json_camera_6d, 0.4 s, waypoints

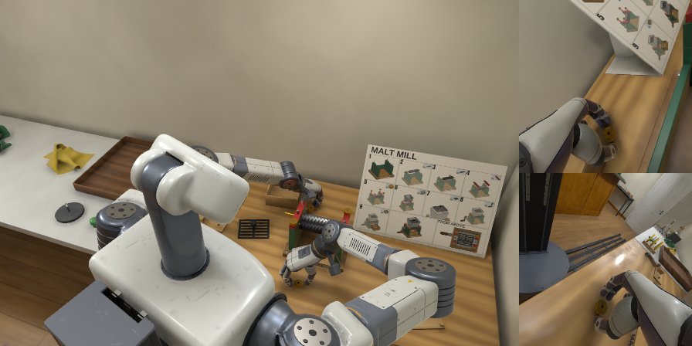R 120 330 1220, 3 78 63, -100 0 5, 37, tips 15 21 125, 24 73 125, 6 73 125, -10 40 66, -22 39 60. L 188 123 1471, 4 78 63, -79 41 -45, 37, tips 15 -21 124, 24 -73 125, 6 -73 126, -10 -40 66, -21 -39 60. Base. Camera 1780, -3 -78 -63
{"right": {"position": [0.120, 0.330, 1.220], "rotation": [-0.042, 0.629, -0.776, -0.999, -0.002, 0.053], "gripper": 0.037, "thumb": [0.015, 0.021, 0.125], "index": [0.024, 0.073, 0.125], "middle": [0.006, 0.073, 0.125], "ring": [-0.010, 0.040, 0.066], "little": [-0.022, 0.039, 0.060]}, "left": {"position": [0.188, 0.123, 1.471], "rotation": [0.607, 0.481, -0.632, -0.794, 0.408, -0.452], "gripper": 0.037, "thumb": [0.015, -0.021, 0.124], "index": [0.024, -0.073, 0.125], "middle": [0.006, -0.073, 0.126], "ring": [-0.010, -0.040, 0.066], "little": [-0.021, -0.039, 0.060]}, "base": [0.000, 0.000, 0.000]}

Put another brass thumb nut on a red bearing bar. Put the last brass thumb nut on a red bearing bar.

{"right": {"position": [0.120, 0.337, 1.225], "rotation": [-0.043, 0.629, -0.776, -0.999, -0.002, 0.054], "gripper": 0.037, "thumb": [0.015, 0.021, 0.125], "index": [0.024, 0.072, 0.125], "middle": [0.007, 0.073, 0.125], "ring": [-0.010, 0.040, 0.065], "little": [-0.021, 0.039, 0.059]}, "left": {"position": [0.189, 0.129, 1.477], "rotation": [0.608, 0.481, -0.632, -0.793, 0.408, -0.452], "gripper": 0.037, "thumb": [0.015, -0.021, 0.124], "index": [0.024, -0.073, 0.125], "middle": [0.006, -0.073, 0.126], "ring": [-0.010, -0.040, 0.066], "little": [-0.021, -0.039, 0.060]}, "base": [0.000, 0.000, 0.000]}
